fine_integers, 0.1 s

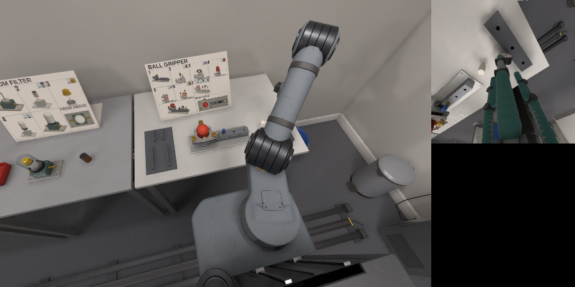R 515 -295 106, 0 0 -100, 5 -100 0, 58. Camera 6 153 844, 51 -12 -85, -23 -97 0
51453,-29478,10620,-31379,-824,60,5767

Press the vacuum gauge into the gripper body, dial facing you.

51407,-31418,9975,-31303,-3114,-50,5766
